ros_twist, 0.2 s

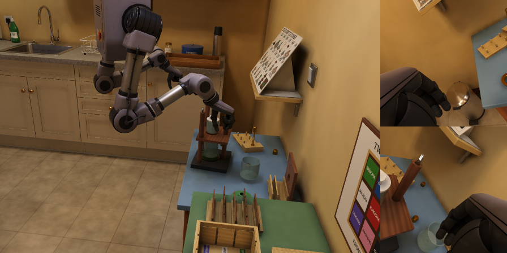R 346 -286 252, 2 -5 -100, 100 2 2, 24, tips 15 27 125, 22 66 125, 5 66 125, -11 40 66, -27 38 60. L 347 283 251, 3 5 -100, -100 2 -3, 31, tips 15 -24 125, 23 -70 125, 5 -69 125, -11 -40 66, -27 -37 59. Base. Camera -261 -1366 792, 36 84 -40, 93 -38 5

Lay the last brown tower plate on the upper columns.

right_twist: {linear: {x: 0.000, y: 0.000, z: 0.000}, angular: {x: 0.00, y: 0.00, z: 0.00}}
right_gripper: {position: 0.023}
right_thumb: {thumb_x: 0.000, thumb_y: 0.000, thumb_z: 0.000}
right_index: {index_x: 0.000, index_y: 0.000, index_z: 0.000}
right_middle: {middle_x: 0.000, middle_y: 0.000, middle_z: 0.000}
right_ring: {ring_x: 0.000, ring_y: 0.000, ring_z: 0.000}
right_little: {little_x: 0.000, little_y: 0.000, little_z: 0.000}
left_twist: {linear: {x: 0.000, y: 0.000, z: 0.000}, angular: {x: 0.00, y: 0.00, z: 0.00}}
left_gripper: {position: 0.031}
left_thumb: {thumb_x: 0.000, thumb_y: 0.000, thumb_z: 0.000}
left_index: {index_x: 0.000, index_y: 0.000, index_z: 0.000}
left_middle: {middle_x: 0.000, middle_y: 0.000, middle_z: 0.000}
left_ring: {ring_x: 0.000, ring_y: 0.000, ring_z: 0.000}
left_little: {little_x: 0.000, little_y: 0.000, little_z: 0.000}
cmd_vel: {linear: {x: 0.069, y: -0.041}, angular: {z: 0.33}}
